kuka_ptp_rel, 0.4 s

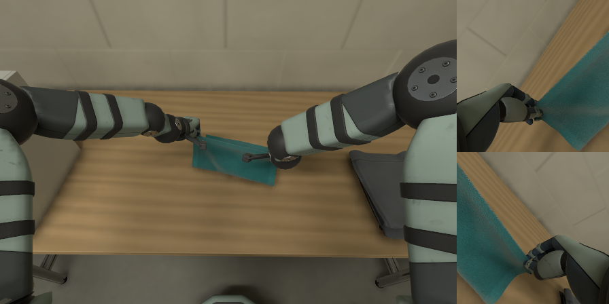R joints 130 4 31 112 44 22 20, 549 -141 113, 14 -4 -99, 96 -23 15, 0, tips 14 38 102, 18 48 106, 3 46 104, -10 42 102. L joints 121 18 37 95 24 15 -28, 618 107 117, 15 -4 -99, -96 22 -16, 0, tips 14 -38 105, 19 -46 106, 3 -41 105, -10 -38 102. Torso joints 708. Base. Head 0 50. Camera 132 0 637, 64 0 -77, 0 -100 0

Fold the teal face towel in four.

R: PTP_REL {A1 -4.63, A2 0.05, A3 -2.59, A4 -7.59, A5 -3.82, A6 0.11, A7 -5.20}
L: PTP_REL {A1 -5.30, A2 -3.21, A3 -0.37, A4 -8.97, A5 -3.03, A6 -1.40, A7 -1.74}
